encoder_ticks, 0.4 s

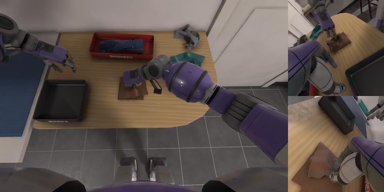R joints 44 19 -62 83 53 -48 -50, 412 53 44, 24 1 -97, 0 100 1, 0, tips 15 35 124, 16 57 126, 7 44 69, -10 41 61. L joints 58 57 -58 68 109 -73 -93, 433 329 137, 0 0 -100, -1 100 0, 26, tips 15 -18 125, 15 -75 125, 6 -43 74, -10 -40 66. Torso joints 517. Base. Head 0 66. Camera 89 0 640, 41 0 -91, 0 -100 0
2545,2259,1346,2988,2652,1506,1480,0,15,35,124,16,57,126,7,44,69,-10,41,61,2704,2693,1388,2823,3292,1214,989,26,15,-18,125,15,-75,125,6,-43,74,-10,-40,66,517,0,0,2048,2048,2799

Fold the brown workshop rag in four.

2543,2272,1349,2997,2660,1506,1475,25,15,19,124,15,74,126,6,43,74,-10,40,66,2704,2693,1388,2823,3292,1214,989,26,15,-18,124,15,-75,125,6,-43,74,-10,-40,65,517,0,0,2048,2048,2798
